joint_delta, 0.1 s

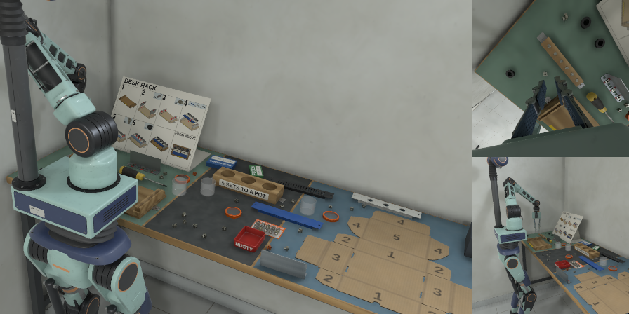R joints -87 48 -55 109 50 51 123, 356 331 106, 0 -1 -100, 89 -45 1, 24. Torso joints 425. Base. Camera -980 -825 962, 83 32 -45, 40 -91 9

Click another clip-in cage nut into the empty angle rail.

R494540516496547485577500 B500500500
